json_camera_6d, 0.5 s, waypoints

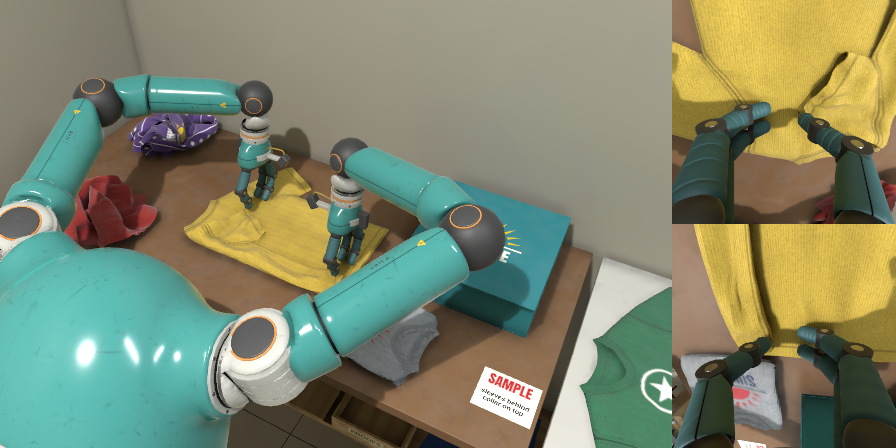R 10 76 1196, -7 81 58, 48 -48 73, 29, tips 0 -23 145, 12 23 146, -12 22 146. L -179 -58 1343, -7 81 58, -49 47 -73, 30, tips 0 24 145, 12 -22 146, -12 -23 146. Base. Camera 897, 0 -74 -68
{"right": {"position": [0.010, 0.076, 1.196], "rotation": [-0.876, -0.326, 0.355, 0.477, -0.483, 0.734], "gripper": 0.029, "thumb": [0.000, -0.023, 0.145], "index": [0.012, 0.023, 0.146], "middle": [-0.012, 0.022, 0.146]}, "left": {"position": [-0.179, -0.058, 1.343], "rotation": [0.867, 0.340, -0.365, -0.493, 0.474, -0.729], "gripper": 0.030, "thumb": [0.000, 0.024, 0.145], "index": [0.012, -0.022, 0.146], "middle": [-0.012, -0.023, 0.146]}, "base": [0.000, 0.000, 0.000]}

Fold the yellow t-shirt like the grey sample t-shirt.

{"right": {"position": [0.056, 0.016, 1.230], "rotation": [-0.876, -0.327, 0.353, 0.481, -0.559, 0.676], "gripper": 0.029, "thumb": [0.000, -0.024, 0.145], "index": [0.012, 0.023, 0.146], "middle": [-0.012, 0.023, 0.147]}, "left": {"position": [-0.138, -0.112, 1.370], "rotation": [0.791, 0.411, -0.454, -0.612, 0.497, -0.615], "gripper": 0.029, "thumb": [0.000, 0.024, 0.145], "index": [0.012, -0.022, 0.146], "middle": [-0.012, -0.023, 0.146]}, "base": [0.000, 0.000, 0.000]}
